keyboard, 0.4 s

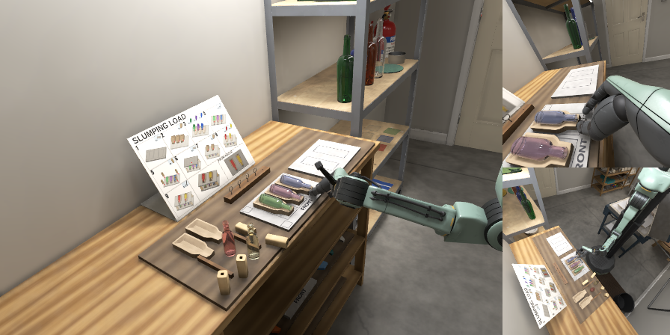R 149 655 956, -56 65 52, 68 -1 73, 8, tips 20 37 149, 21 75 150, 8 52 89, -14 48 79. Base. Camera 697, -5 50 86, 100 10 0

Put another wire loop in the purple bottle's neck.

> d6 r13 s7 q1 x1
